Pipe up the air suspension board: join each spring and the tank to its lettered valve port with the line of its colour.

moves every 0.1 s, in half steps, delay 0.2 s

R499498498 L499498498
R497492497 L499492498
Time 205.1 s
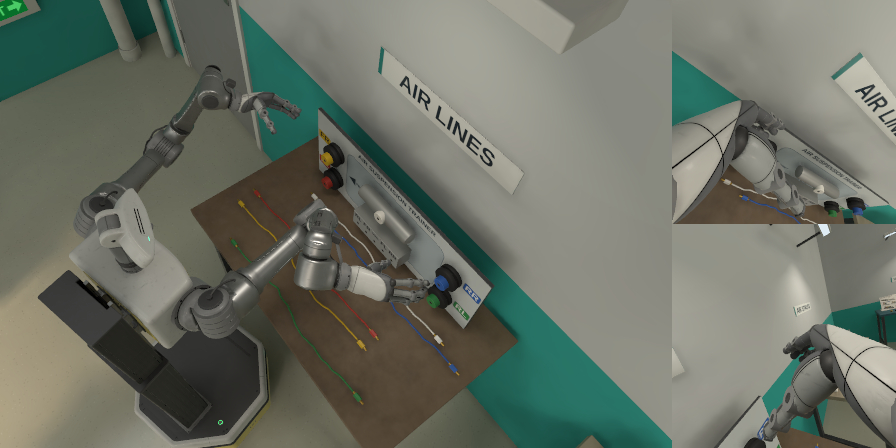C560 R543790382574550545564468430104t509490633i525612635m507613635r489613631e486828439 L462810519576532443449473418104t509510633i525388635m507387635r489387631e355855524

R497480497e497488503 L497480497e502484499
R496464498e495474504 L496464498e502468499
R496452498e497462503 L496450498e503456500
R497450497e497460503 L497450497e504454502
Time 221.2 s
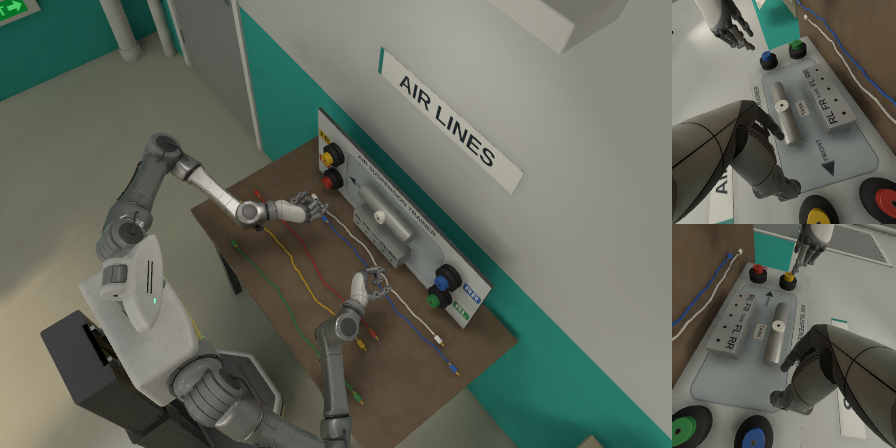C560 R538862408584542534470483594020t514526634i516576636m507547581r489544572e502866284 L484865480554534577417510554040t512487634i516411636m507453580r489457571e364828500

R487540490478506521500 L480530498476494525500t501492500i500505500
R487536490480506519500 L480528498478494523500i500505500
R489528493485504513500 L486520499484494518500t500492498i501514497m500500499r500500499
R492518496491502508500 L492512499490496510500t500502500i500502500m500500501r499500500
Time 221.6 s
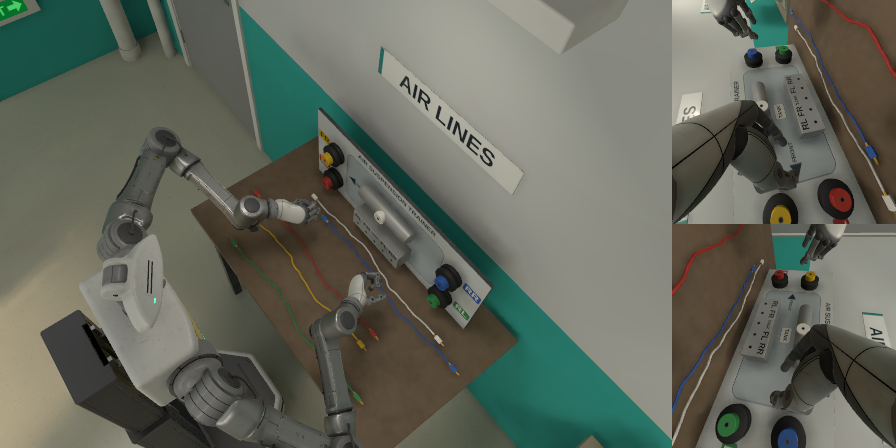C560 R535874405577560520477496597020t514526634i516576636m507547581r489544572e506862287 L478875480540559570412503548022t514476634i517422636m507453580r489457571e365822501

R496508498495502507500 L493506498494498505500t500501500i499499500m500500501r499500500
L496500498t500502501m500500501r500500501
R499496498500500500500 Lr501500500
hold
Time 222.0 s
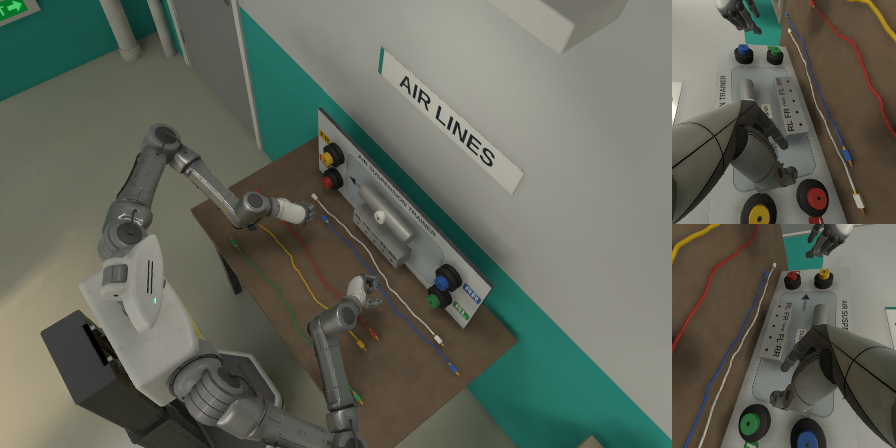C560 R534876405575564516479500598020t514526634i516576636m507547581r489544572e507862288 L477877480536564568411500546020t514475634i516426635m507453581r489457571e365820501

R499498498
Le493528495
Le481564487
R497498500 Le476582481
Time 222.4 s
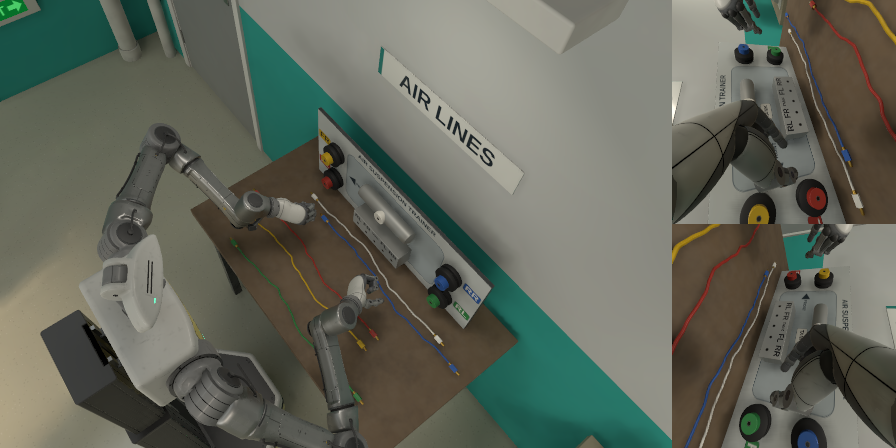C560 R534876405575564516479500598020t514526634i516576636m507547581r489544572e507862288 L477877480536564568411500546020t514475634i516425635m507453581r490457571e364822501

Le479588474
Le482590468
Le487592462
Le490594456
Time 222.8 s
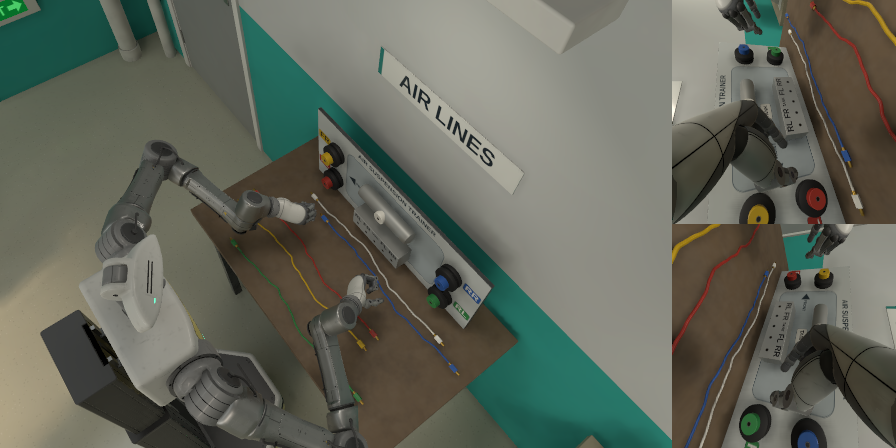C560 R534876405575564516479500598020t514526634i516576636m507547581r489544572e507862288 L477877480536565567411500546020t514475634i516425635m507453581r490457571e359840496

Le495594450
Le502594442
Le505570452
L499498498503500500500
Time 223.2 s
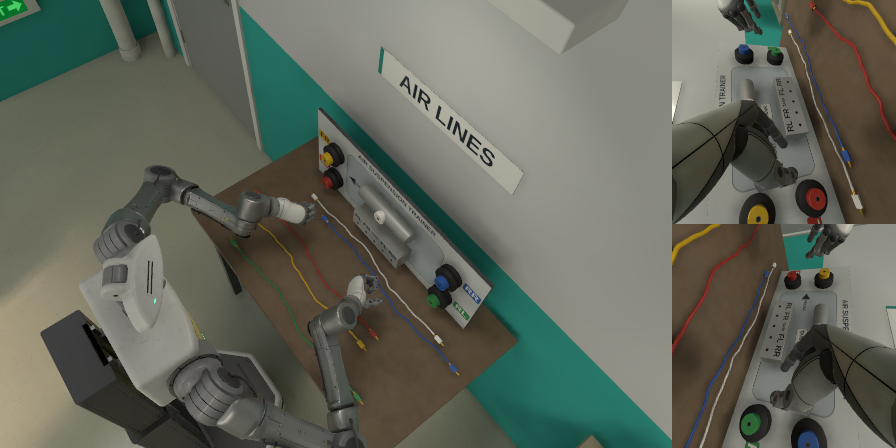C560 R534876405575564516479500598020t514526634i516576636m507547581r489544572e507862288 L477877480536565567412501547020t514475634i516425635m507453581r490457571e357860485

hold
hold
hold
R508504488500506500500 L500506500502494499500
R521512478500512497500 L503514503502488499500
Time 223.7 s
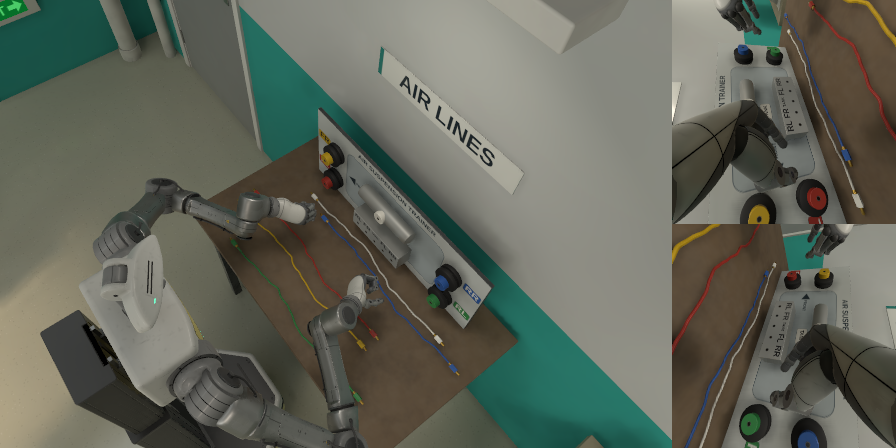C560 R534876405575564516479500598020t514526634i516576636m507547581r489544572e507862288 L477877480536564568412500547020t514475634i516425635m507453581r490457571e358864483

R539522463499520496500 L508526506503480500500
R555530453499528496500 L515536509503472500500
R566536448499534496500 L519542513506468501500
R572540446499536496500 L523542515506466501500
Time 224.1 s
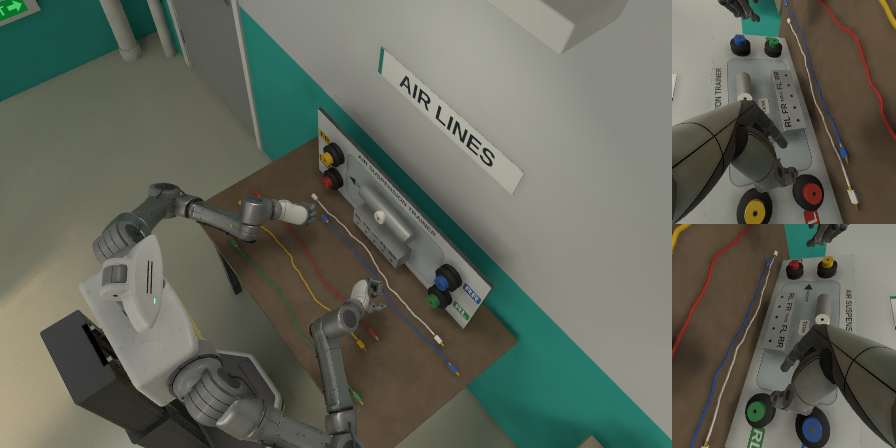C560 R543881397578563505493501600020t514526634i516576636m507547581r489544572e503865285 L479882482526563573406500533020t514475634i516425635m507453581r490457571e363871477

R576538448498536494500 L525540518506466501500
R576538451498536494500 L525540518504466499500
R576540451498536494500 L525542521506466498500
R577542452498536494500 L525542521507466499500
